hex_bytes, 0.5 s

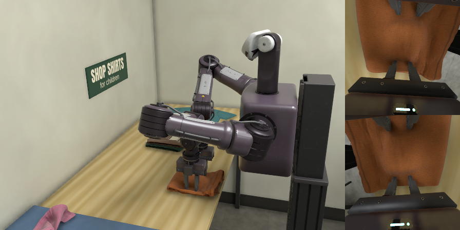R 94 737 1268, 0 100 0, -94 0 34, 30. L 49 736 1151, -1 100 0, 94 1 -35, 30. Base. Camera 1539, -1 35 94, 100 4 0

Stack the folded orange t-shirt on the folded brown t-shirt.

81167E8018038097D8B9E7F499E80D80A8087C0B94800800800
